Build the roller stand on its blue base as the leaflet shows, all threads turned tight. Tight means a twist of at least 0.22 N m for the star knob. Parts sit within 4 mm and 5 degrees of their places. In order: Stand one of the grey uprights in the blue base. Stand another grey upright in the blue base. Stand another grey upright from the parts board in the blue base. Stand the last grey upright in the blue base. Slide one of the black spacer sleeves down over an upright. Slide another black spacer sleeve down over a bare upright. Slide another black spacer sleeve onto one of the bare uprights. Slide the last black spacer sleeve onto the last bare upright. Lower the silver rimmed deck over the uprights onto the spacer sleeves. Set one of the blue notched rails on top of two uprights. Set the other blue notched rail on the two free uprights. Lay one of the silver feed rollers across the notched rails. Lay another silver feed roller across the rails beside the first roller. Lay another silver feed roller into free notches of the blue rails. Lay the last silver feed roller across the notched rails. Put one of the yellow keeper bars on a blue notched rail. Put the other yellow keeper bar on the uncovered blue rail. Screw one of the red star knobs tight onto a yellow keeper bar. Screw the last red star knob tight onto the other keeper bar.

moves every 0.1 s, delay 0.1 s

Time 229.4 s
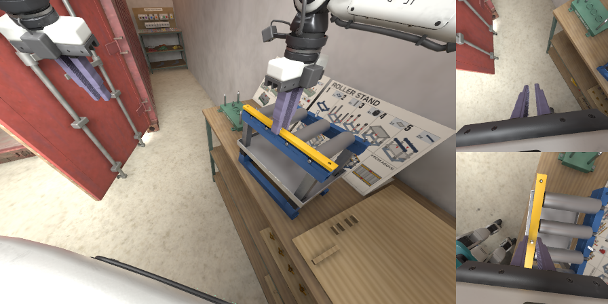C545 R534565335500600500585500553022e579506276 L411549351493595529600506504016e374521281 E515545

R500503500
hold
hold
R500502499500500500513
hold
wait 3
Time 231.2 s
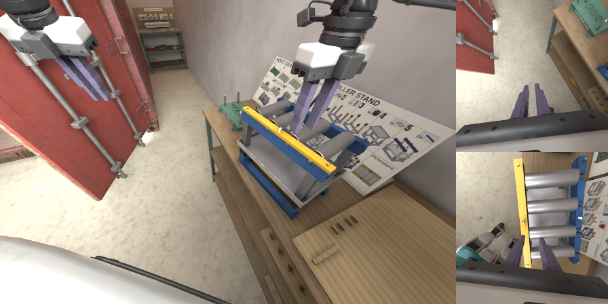C545 R547558326499600500596501529038e590502268 L411549351493595529600506504016e374521281 E515545

R553507467498529500500
R554509469498530500500
R554511470498530500500
R554513470499530500500
R554514471499530499500e528511458
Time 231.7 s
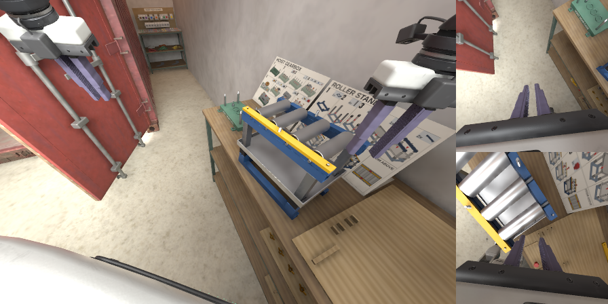C545 R577562308497600499596502473038e614505247 L411549351493596529600506504016e374521281 E515545

R553516472499530499500
R553517473499530499500
R553519473499529499500
R553520473499529498500
R553521473500530498500
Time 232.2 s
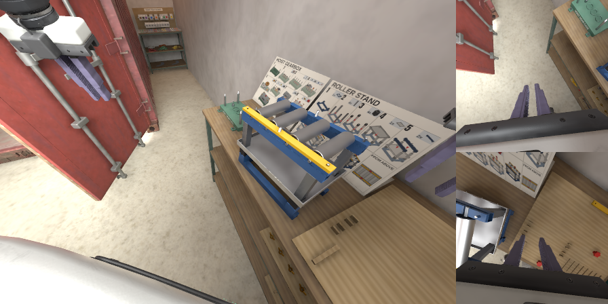C545 R606572293497600500566502425038e628514224 L411549351493595529600506504016e374521281 E515545

R553522473500530498500
R553523473499529497500
R552524473498529496500
R552524473498529496500
R552525472499528495500
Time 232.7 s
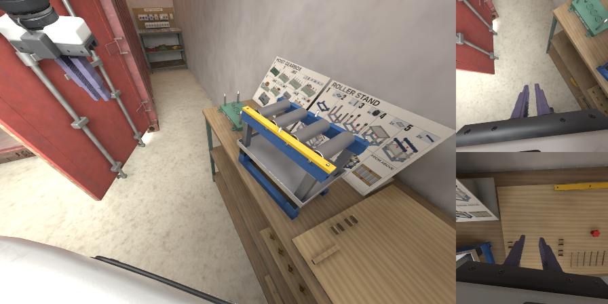C545 R635585278501600499516499401038e632527206 L411549351493595529600506504016e374521281 E515545

R551525471499528495500
R551526471498528495500
R551526471498528495500
R550526470498528495500
R549526469498528496500
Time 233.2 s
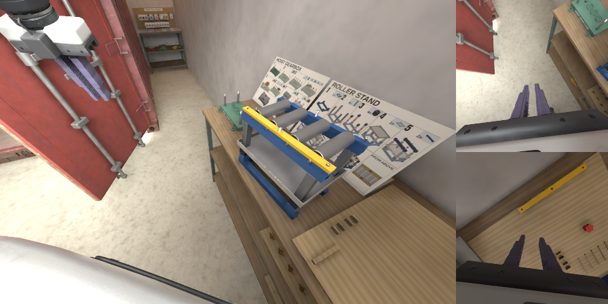C545 R663599262507600493462497408038e632534197 L411549351493595529600506504016e374521281 E515545

R548526468499528496500
R544524470499525496500
R537521473499522496500
R530516478499518497500
R525513482500515498500
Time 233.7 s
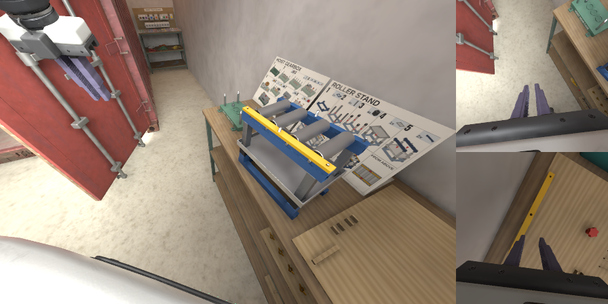C545 R687612245508599487423498436038e632536198 L411549351493595529600506504016e374521281 E515545

R522512484500513498500
R520511484499512498500
R517509485499511498500
R514507488500510498500
R509505491500507499500
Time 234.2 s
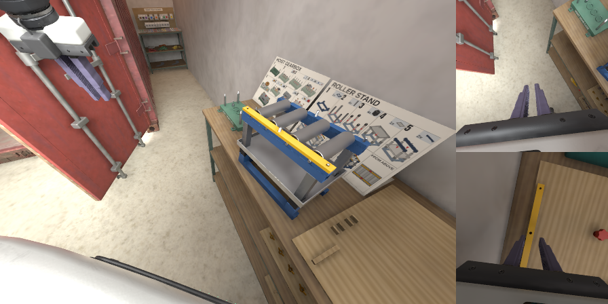C545 R698618236507599484410499456038e633536204 L411549351493595529600506504016e374521281 E515545

R505503495
R502501498500501500500
hold
R500500500
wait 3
R501505500
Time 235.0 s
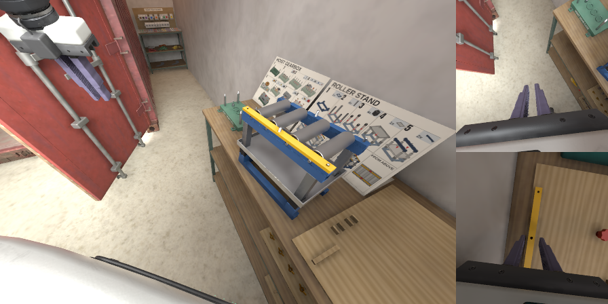C545 R700619234507599484408500460038e633537206 L411549351493595529600507504016e374521281 E515545

R501511500
R501517500
R501520500500501499500
R500517500
R500511501500500500500
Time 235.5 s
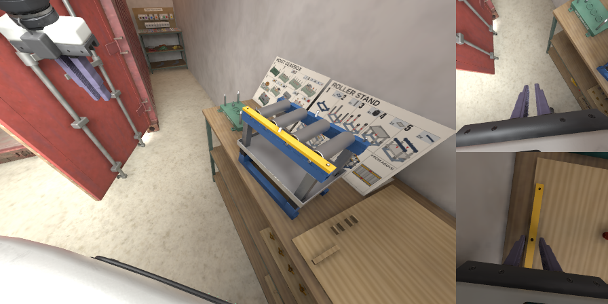C545 R700626234507598484408500461038e633539209 L411549351493595529600506504016e374521281 E515545

R500506500
R500503500500500500462
hold
hold
hold
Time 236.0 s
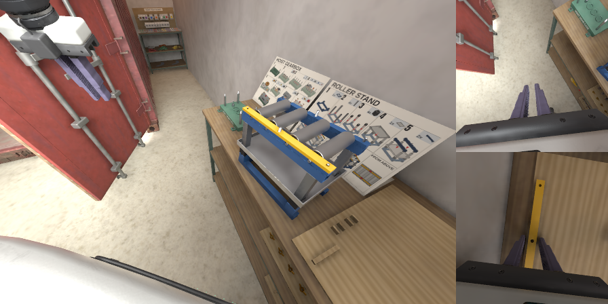C545 R700629234507598484408500461038e633540211 L411549351493595529600506504016e374521281 E515545

hold
hold
R500499500
R500493500
R500486500
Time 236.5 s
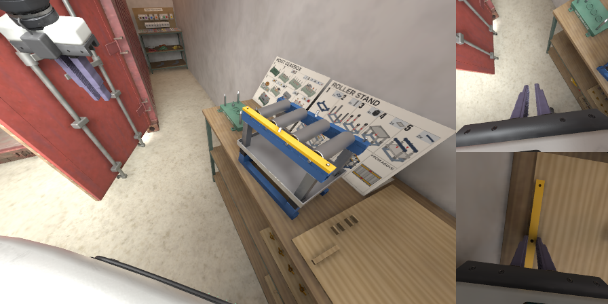C545 R700629234507598484408500461022e632540210 L411549351493595529600507504016e374521281 E515545

R499480501500499500500
R497476502500498500500
R492478506500494501500
R487482511500490502500
R484484514501488502500
